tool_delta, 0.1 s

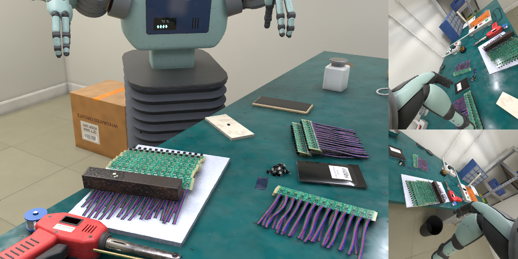R -262 180 857, 0 100 0, 20 0 -98, 81, tips 13 -10 103, 18 89 104, 3 90 105. L 175 149 910, 0 100 0, -20 0 98, 81, tips 13 10 103, 18 -89 104, 3 -90 105. Camera 392, 0 39 92, 100 -1 0

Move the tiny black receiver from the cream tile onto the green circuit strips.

R500500500i499500500m500492499 L500500500
